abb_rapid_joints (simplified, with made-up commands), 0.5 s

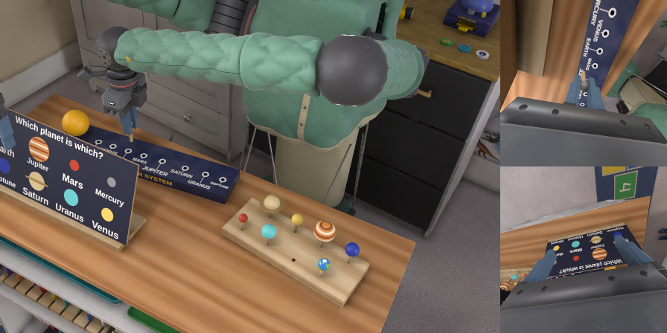R joints 125 47 -110 87 -67 98 -142, 816 -352 303, 0 0 -100, 0 -100 0, 110. L joints 121 4 -102 106 118 -74 13, 536 -250 157, 0 1 -100, -99 -14 0, 14. Torso joints 449. Camera 1276 412 985, -65 -30 -70, -47 88 5
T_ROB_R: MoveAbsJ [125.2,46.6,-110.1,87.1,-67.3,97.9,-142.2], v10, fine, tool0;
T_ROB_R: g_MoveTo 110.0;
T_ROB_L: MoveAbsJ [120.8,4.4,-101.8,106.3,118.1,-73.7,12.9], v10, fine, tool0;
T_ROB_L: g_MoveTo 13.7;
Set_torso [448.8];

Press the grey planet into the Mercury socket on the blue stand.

T_ROB_R: MoveAbsJ [125.4,46.5,-110.0,87.3,-67.3,98.0,-142.0], v10, fine, tool0;
T_ROB_L: MoveAbsJ [118.4,-7.6,-102.3,96.7,117.1,-71.7,15.0], v300, fine, tool0;
T_ROB_L: g_MoveTo 0.0;
